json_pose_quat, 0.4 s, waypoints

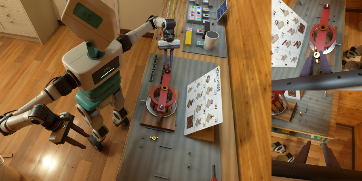R 369 -354 323, 42 27 -87, 55 -84 0, 44. L 362 327 293, 37 -33 -87, -67 -74 0, 21. Base. Camera 765 -428 1178, -39 43 -81, 74 67 0
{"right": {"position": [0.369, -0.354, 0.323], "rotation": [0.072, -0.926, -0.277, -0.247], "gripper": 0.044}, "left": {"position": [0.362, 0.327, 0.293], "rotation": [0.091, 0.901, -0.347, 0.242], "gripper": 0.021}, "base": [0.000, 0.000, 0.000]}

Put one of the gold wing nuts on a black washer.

{"left": {"position": [0.362, 0.326, 0.285], "gripper": 0.000}}
